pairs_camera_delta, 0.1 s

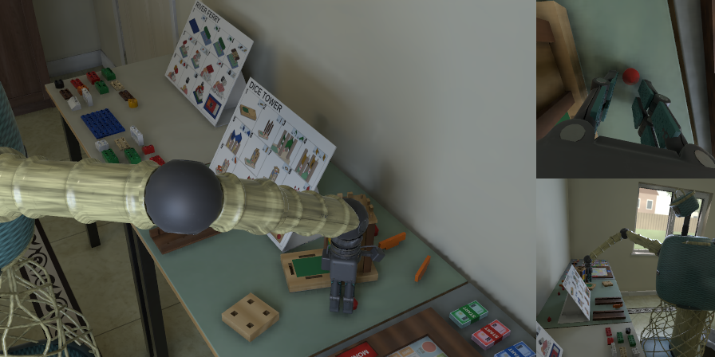R 167 270 1532, 2 81 58, -18 58 -80, 34. Base. Camera 1140, -2 -81 -58

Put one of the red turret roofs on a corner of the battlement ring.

position x=+0 y=+0 z=+0 grip=-34 | base forward=+0 left=+0 turn_left=+0.0
